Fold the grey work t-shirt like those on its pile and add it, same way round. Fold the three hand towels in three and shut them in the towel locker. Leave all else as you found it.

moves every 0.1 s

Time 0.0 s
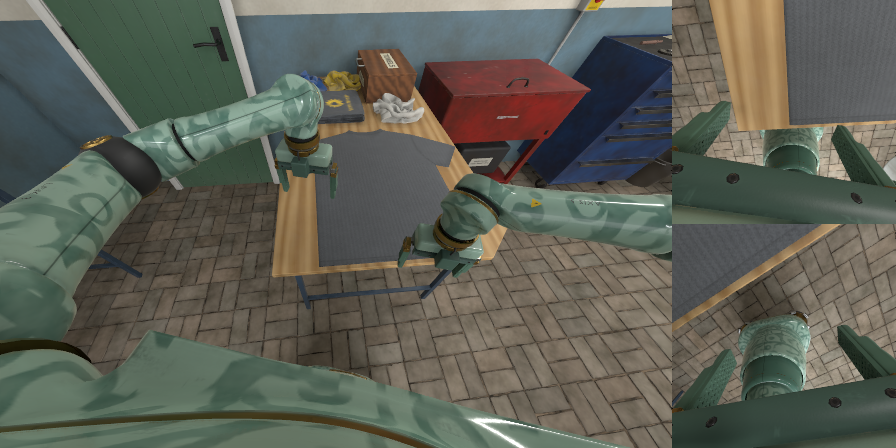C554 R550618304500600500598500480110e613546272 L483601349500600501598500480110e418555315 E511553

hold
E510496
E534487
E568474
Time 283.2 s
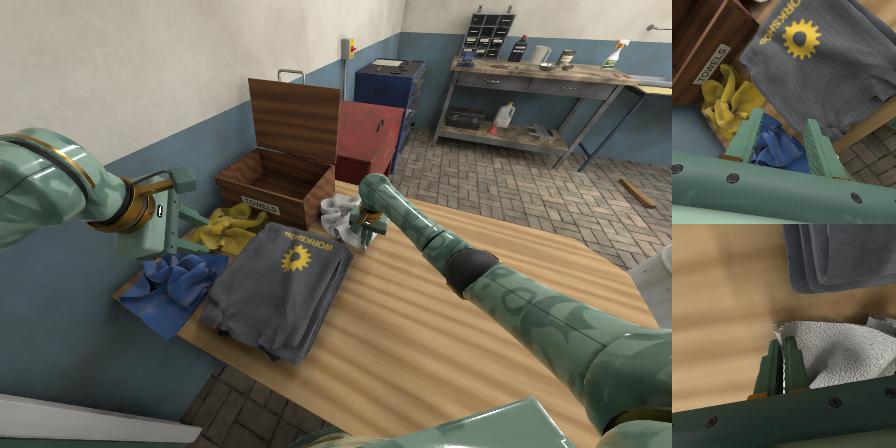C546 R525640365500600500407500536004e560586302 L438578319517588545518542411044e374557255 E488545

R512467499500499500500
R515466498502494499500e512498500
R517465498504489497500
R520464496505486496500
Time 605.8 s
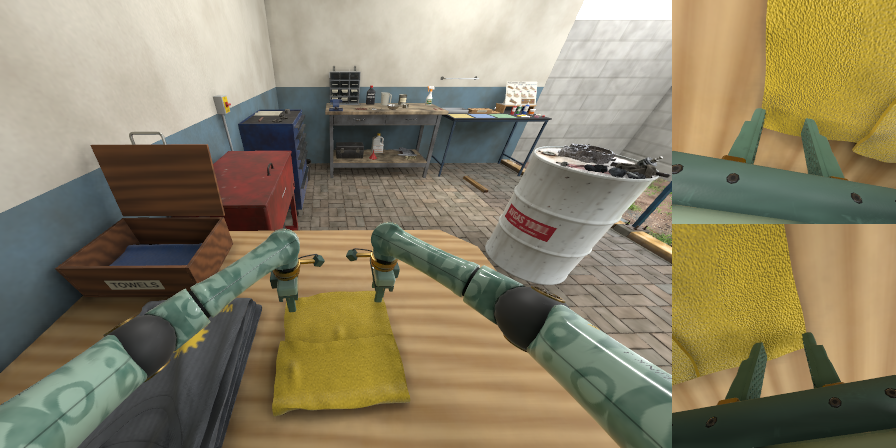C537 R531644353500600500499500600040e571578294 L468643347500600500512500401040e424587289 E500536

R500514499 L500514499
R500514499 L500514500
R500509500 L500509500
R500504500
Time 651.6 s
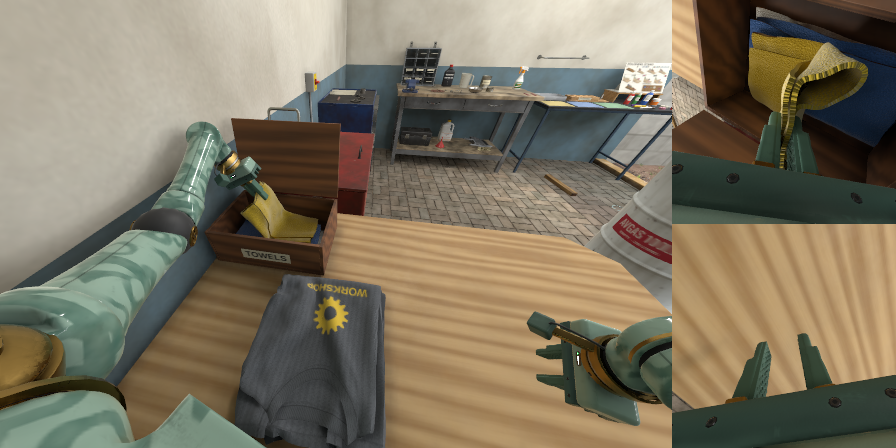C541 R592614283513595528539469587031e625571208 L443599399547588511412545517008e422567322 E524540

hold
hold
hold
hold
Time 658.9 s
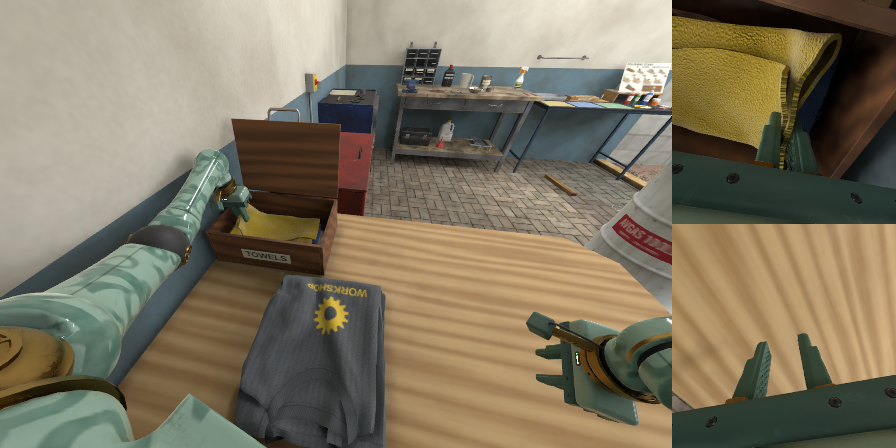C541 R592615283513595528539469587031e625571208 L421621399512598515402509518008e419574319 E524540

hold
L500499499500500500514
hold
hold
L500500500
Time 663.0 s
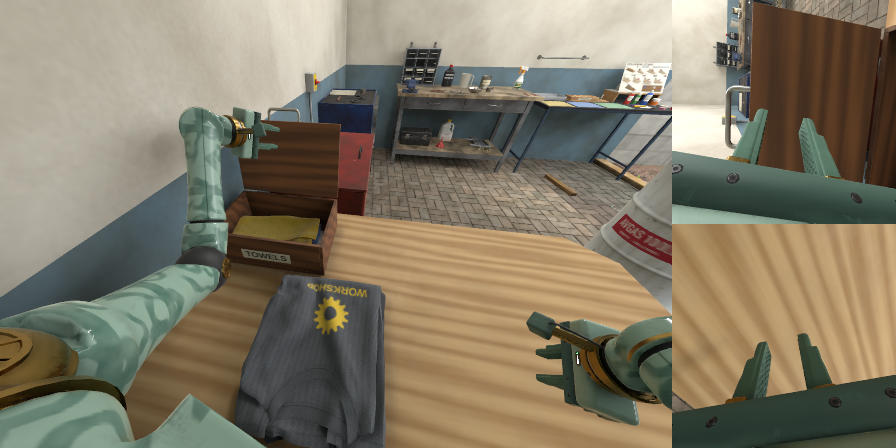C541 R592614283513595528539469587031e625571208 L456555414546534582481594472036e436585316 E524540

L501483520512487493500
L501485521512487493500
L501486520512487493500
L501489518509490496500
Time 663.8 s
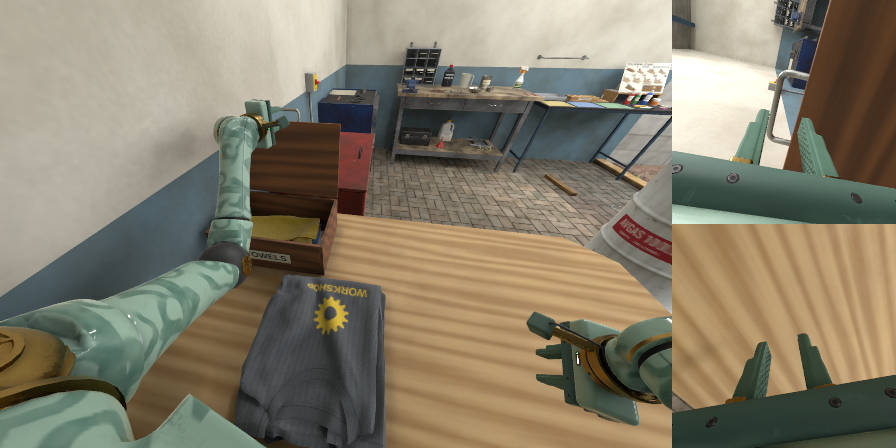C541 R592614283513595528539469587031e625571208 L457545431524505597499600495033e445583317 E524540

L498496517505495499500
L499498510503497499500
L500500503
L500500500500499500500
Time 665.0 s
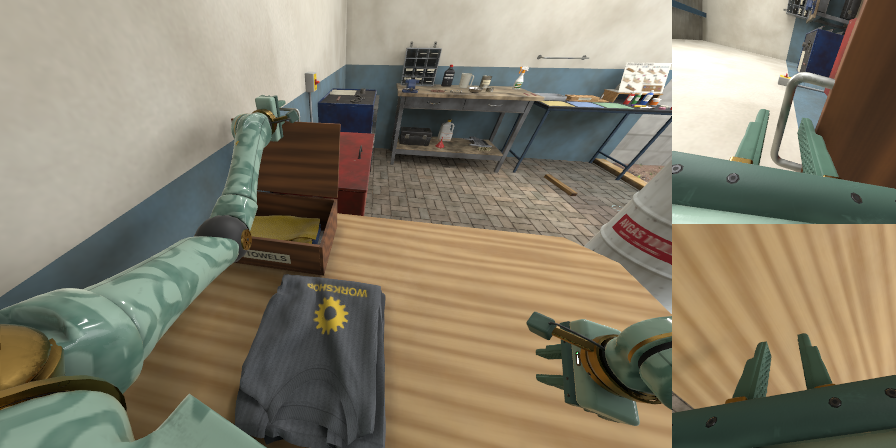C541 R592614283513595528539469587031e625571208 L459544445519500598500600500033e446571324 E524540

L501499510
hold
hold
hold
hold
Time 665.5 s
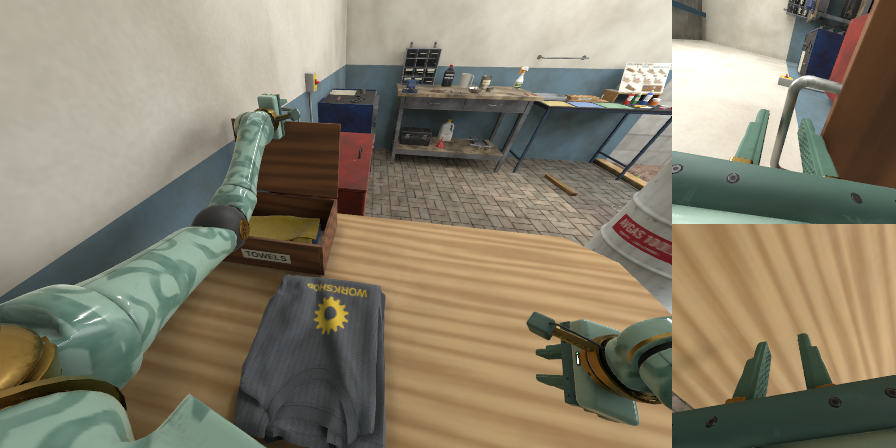C541 R592614283513595528539469587031e625571208 L459544448519500598500600500033e446567325 E524540

L500499500500500500497
hold
L500499500500500500497
hold
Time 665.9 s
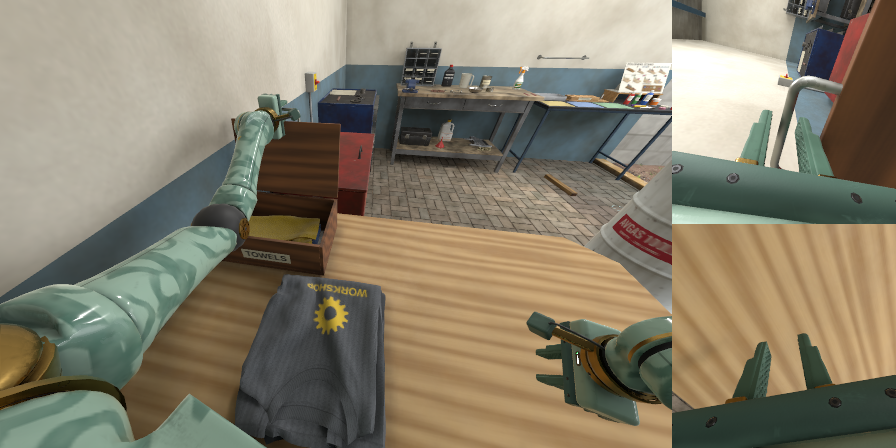C541 R592614283513595528539469587031e625571208 L459544448519500598500600500027e446567325 E524540

L499499499500500500497
hold
L500500499500500499497
hold
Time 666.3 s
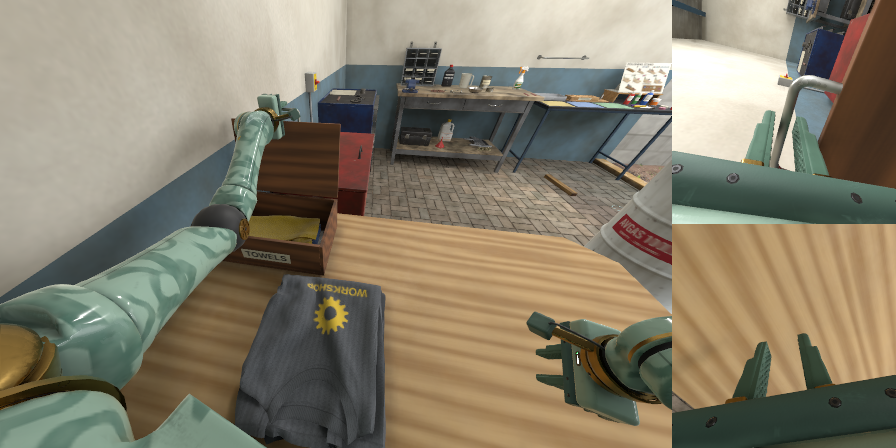C541 R592614283513595528539469587031e625571208 L459544448519500598500600500021e446567325 E524540

L500499500500500500497
hold
L499499499500500500497
hold
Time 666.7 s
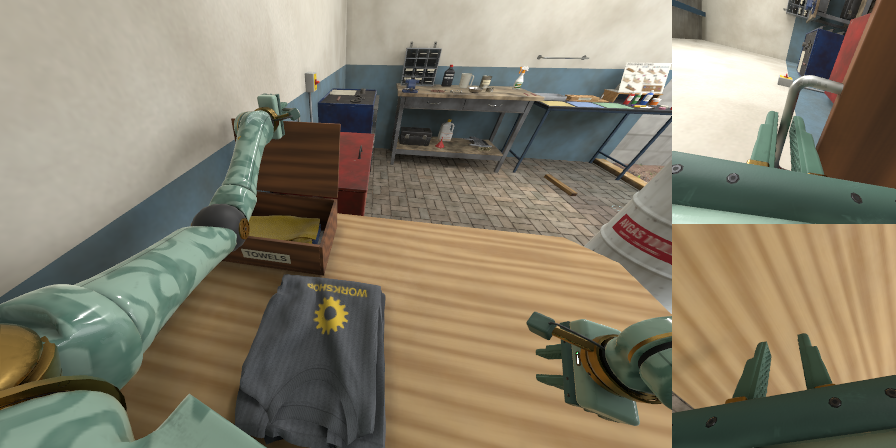C541 R592614283513595528539469587031e625571208 L459544448519500598500600500015e446567325 E524540

L500499499500500500497
L500499500
L500499500500500500497
hold
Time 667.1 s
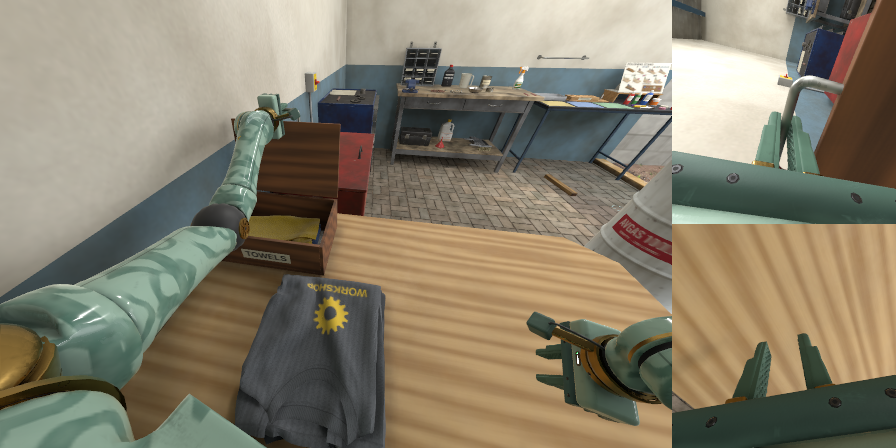C541 R592614283513595528539469587031e625571208 L459544448519500598500600500009e446567325 E524540

hold
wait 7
L499499496500501500500e502504498
L499498491499502500500
L498497485498503500500
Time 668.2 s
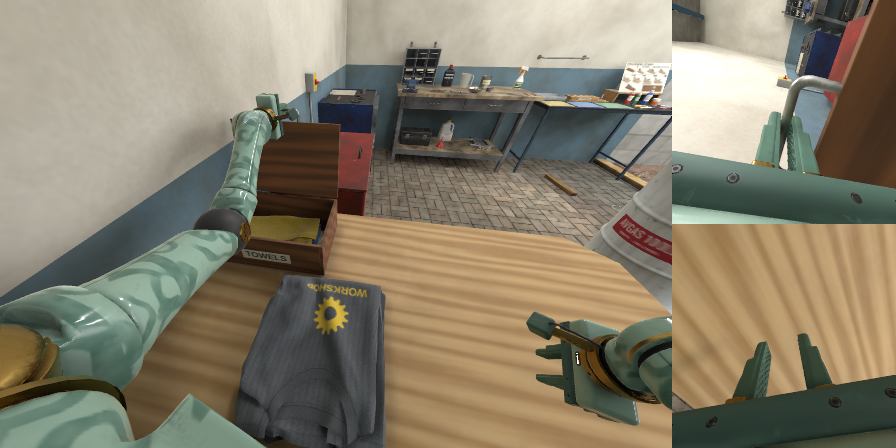C541 R592614283513595528539469587031e625571208 L459543445520501598499600499009e446569324 E524540

L497497480498504500500
L496497471498505500500
L495498463497507500500
L494501457497508500500e489529484
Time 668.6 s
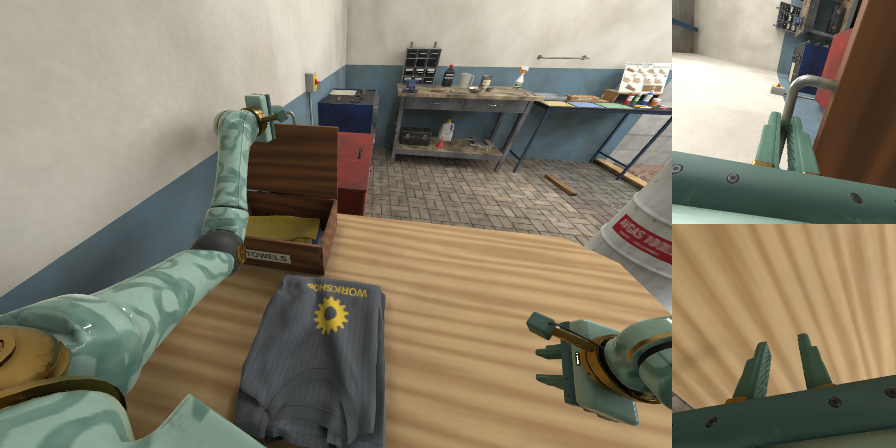C541 R592614283513595528539469587031e625571208 L456543432528505596498600495009e443579320 E524540

L493503456496508500500e489527484
L495504462496507499500
L496505470497506499500
L496505474498505500500
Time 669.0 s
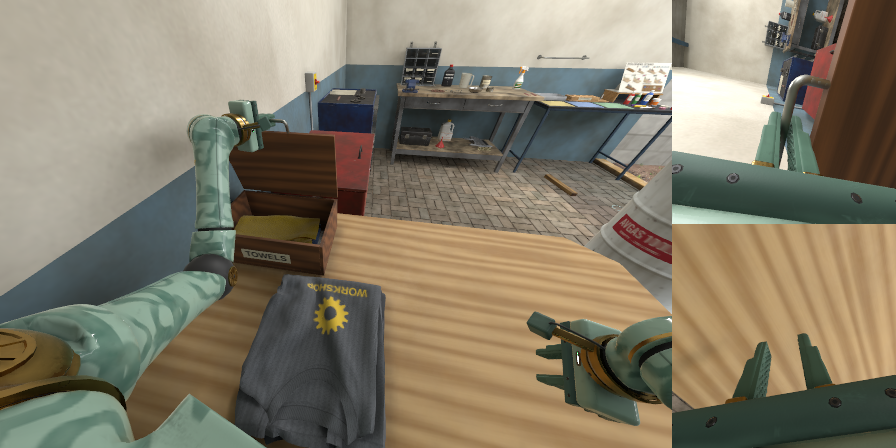C541 R592614283513595528539469587031e625571208 L454545417537510592498600490009e438588314 E524540

L496505476498505500500
L497506477498505499500e491510490
L497507476498505499500e492511489
L496508475497505499500e490511488
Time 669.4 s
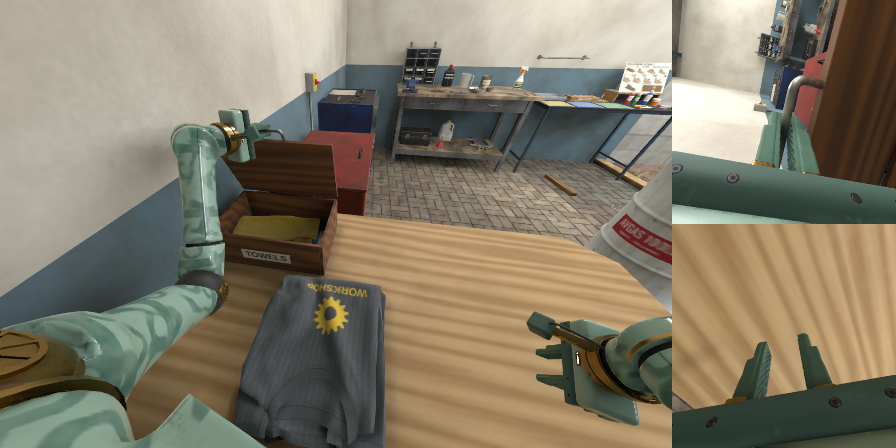C541 R592614283513595528539469587031e625571208 L453549407544513589497599487009e434593309 E524540

L496509476497505499500e488511488
L496509477498505499500e488510487
L497510477498505500500e488510486
L497511477497505499500e489510486
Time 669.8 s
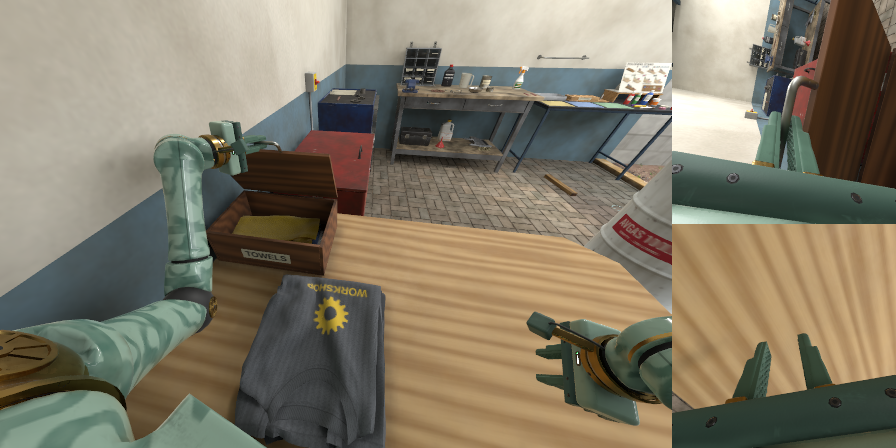C541 R592614283513595528539469587031e625571207 L451554397550516585496599483009e429598303 E524540

L497511478497505499500e489509486
L498506486
hold
hold
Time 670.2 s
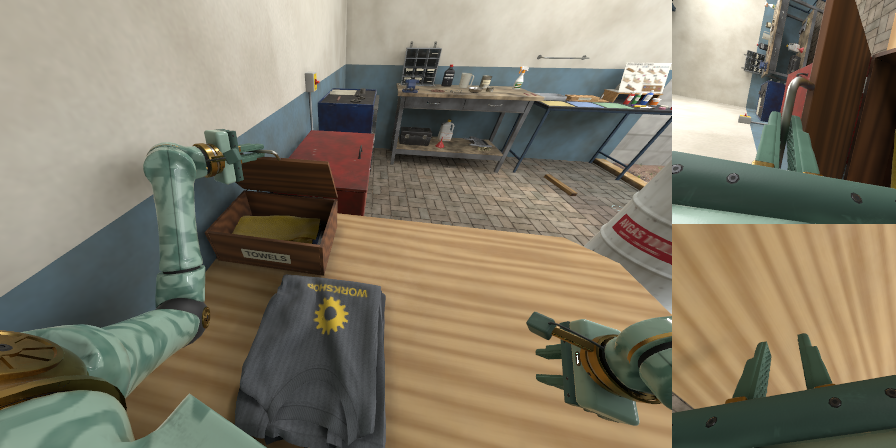C541 R592614283513595528539469587031e625571207 L450557393553518583496598481009e426601299 E524540

L500498498500501500504
L499498496500501500511
L499500495500501500500
L498502492499502499500
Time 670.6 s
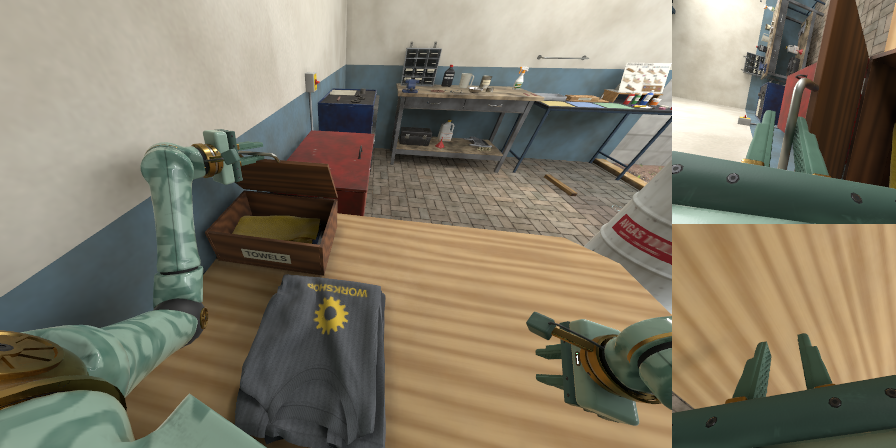C541 R592614283513595528539469587031e625571208 L450557392554518582496598481020e425601299 E524540

L497510483498504499500
L496519474497506499500
L496527469496507499500e490516472
L496531469496507499500e493516470
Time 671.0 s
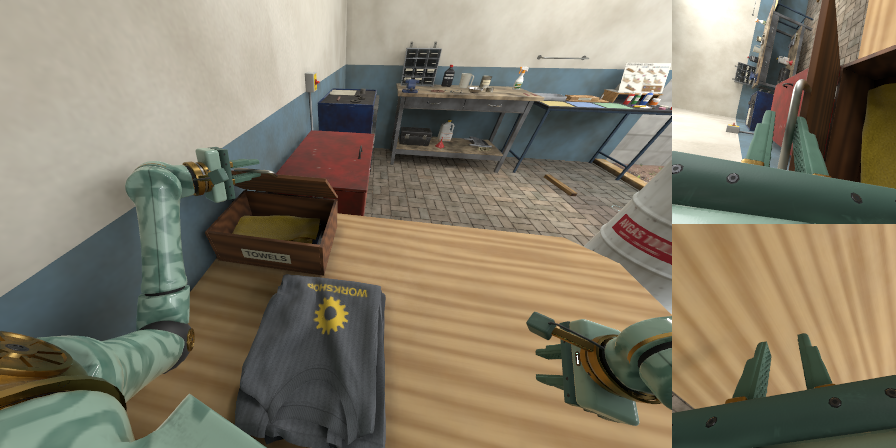C541 R592614283513595528539469587031e625571208 L448566381561521577496597477020e421605290 E524540

L496535470496505500500e496516467
L496537472495502501500e499516465
L496538476495501501500e504515466
L496539479e508513467
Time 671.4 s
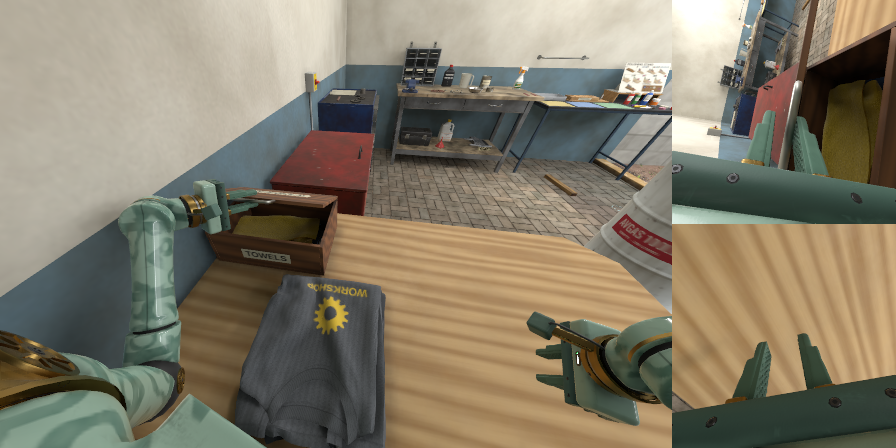C541 R592614283513595528539469587031e625571208 L446582370563526573495596471020e420612276 E524540

L497539482498500500500e511512468
L497538485e513511472
L498535489e514508477
L499532492e513506481
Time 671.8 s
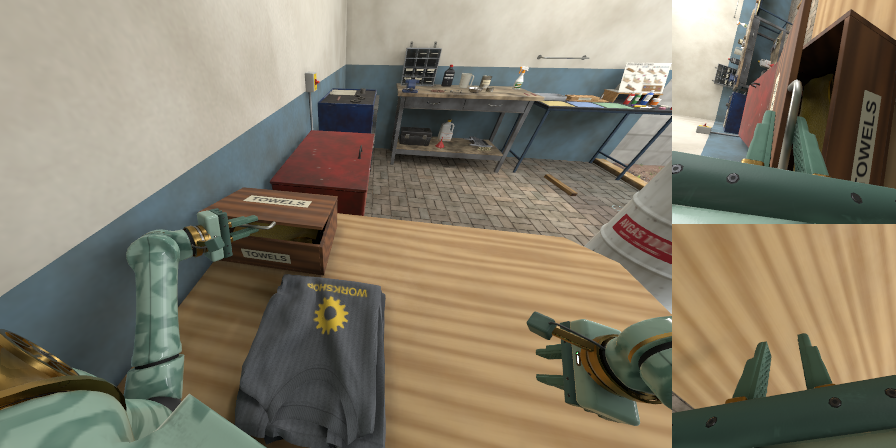C541 R592614283513595529539469587031e625571208 L445598364563526573495595470020e426617264 E524540

L499530494e512504485
L499528495e511503488
L499522497e509502492
L500518498e507501495
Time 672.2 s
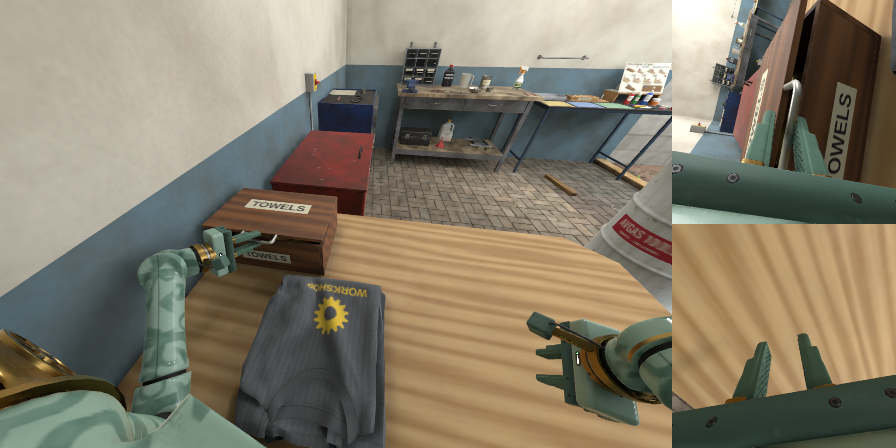C541 R592614283513595528539469587031e625571208 L445609363563527573495595470020e431619258 E524540

L500513499e505501497
L500510499500500500506e504501498
L500507499
L499505498
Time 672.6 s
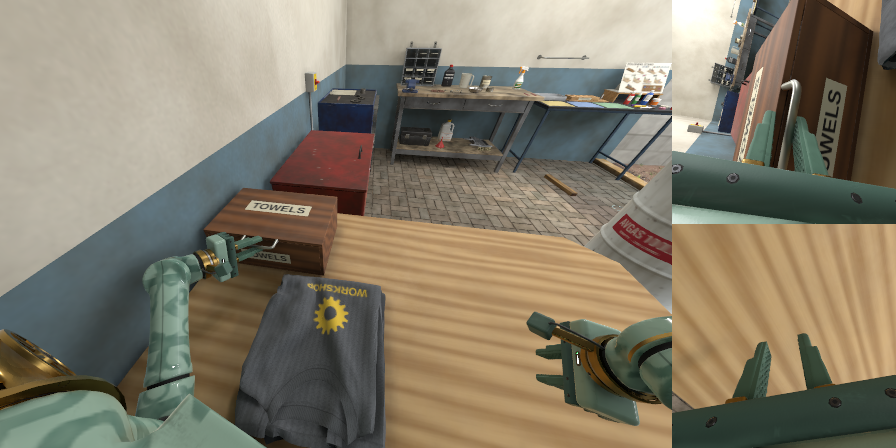C541 R592614283513595528539469587031e625571208 L445613363563527573495595470020e433619257 E524540

L499504498
hold
hold
hold
L500499500
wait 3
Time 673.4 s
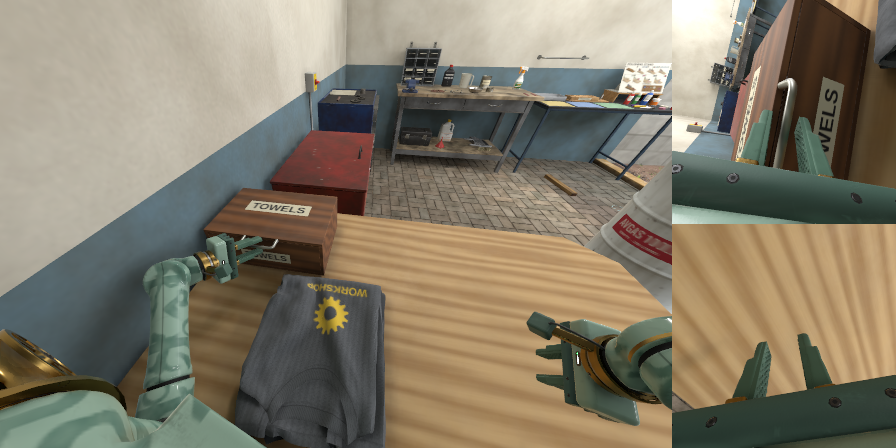C541 R592614283513595528539469587031e625571208 L445614362563527573495595470026e433619256 E524540

L492498492500500500504
L485496484500500500508
L485494483
L490491486500501500508
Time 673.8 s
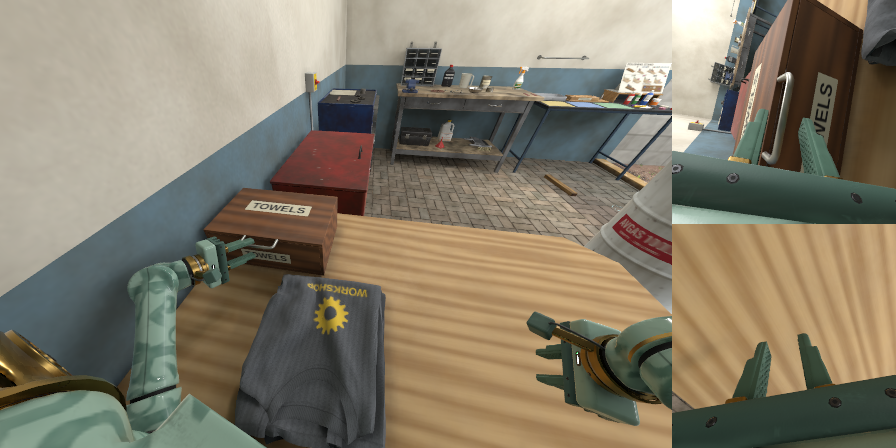C541 R592614283513595529539469587031e625571208 L440613357563527573495595469034e429619252 E524540

L495485488e493498493
L497479490500500500508
L499471492
L499468495500500500506
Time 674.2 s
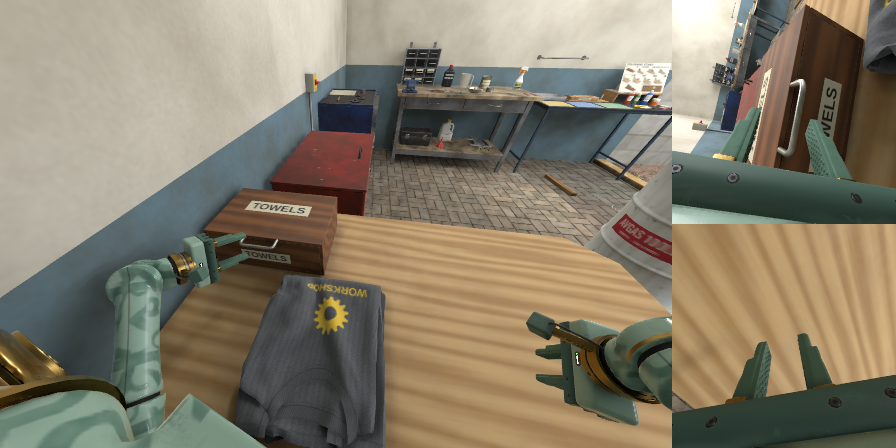C541 R592615283513595528539469587031e625571208 L439604353563527573495595470050e424618250 E524540

L500468497e483496507
L502469499500500500507e485496511
L503469501e484495513
L504469502501501500507e483493514
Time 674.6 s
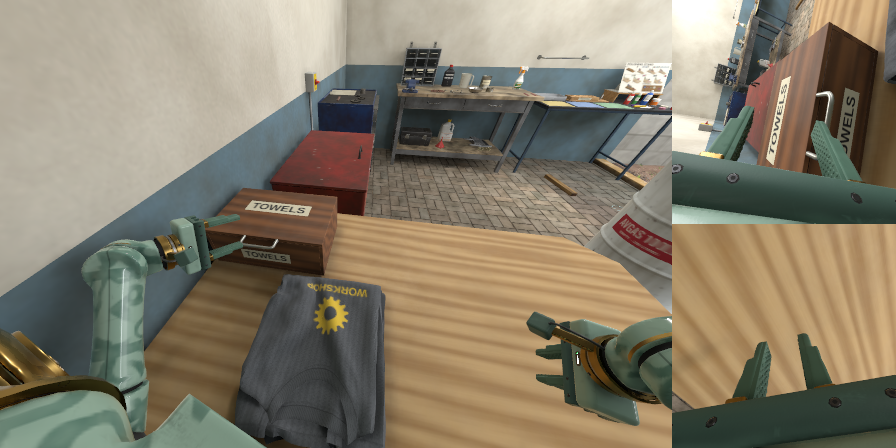C541 R592614283513595528539469587031e625571208 L439590353563527573495595469063e417615254 E524540

L505469502e483492517
L506470503500500500500e484492518
L504482502
L502493501
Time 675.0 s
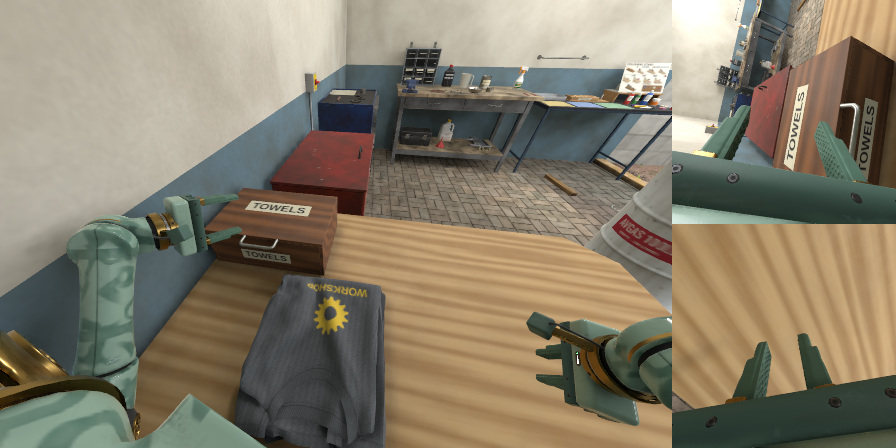C541 R592614283513595528539469587031e625571208 L441579354563527573494595469070e411613260 E524540

hold
hold
hold
hold
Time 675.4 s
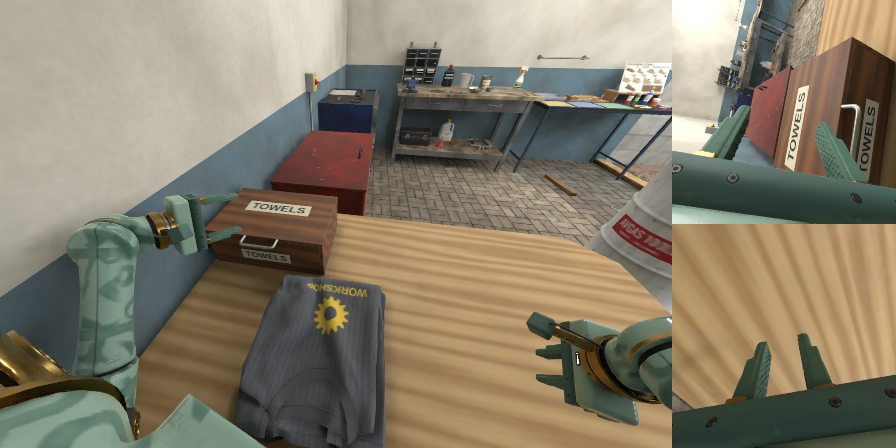C541 R592614283513595528539469587031e625571208 L441579354563527573494595470070e411613260 E524540

hold
hold
hold
hold
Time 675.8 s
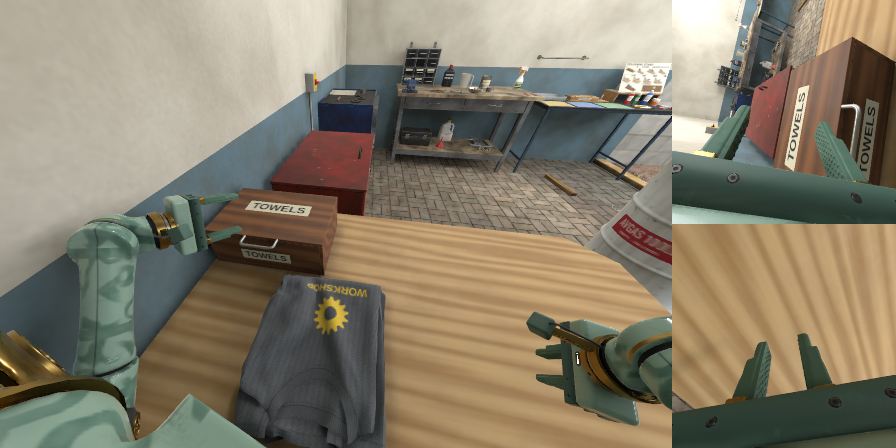C541 R592614283513595528539469587031e625571208 L441579354563527573494595470070e411613260 E524540

done
